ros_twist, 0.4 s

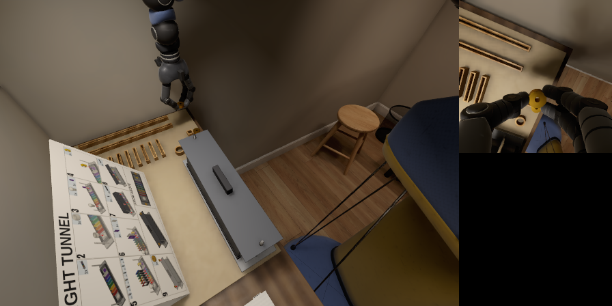R 650 -598 133, 1 0 -100, -76 -65 -1, 18, tips 0 -20 176, 15 20 178, -15 20 178. Base. Camera 549 94 663, -9 -62 -78, -99 13 1

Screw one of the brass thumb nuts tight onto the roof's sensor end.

twist: {linear: {x: -0.055, y: 0.141, z: 0.142}, angular: {x: -0.01, y: 0.01, z: 1.09}}
gripper: {position: 0.003}
thumb: {thumb_x: 0.000, thumb_y: 0.000, thumb_z: 0.000}
index: {index_x: 0.000, index_y: 0.000, index_z: 0.000}
middle: {middle_x: 0.000, middle_y: 0.000, middle_z: 0.000}
cmd_vel: {linear: {x: 0.000, y: 0.000}, angular: {z: 0.000}}
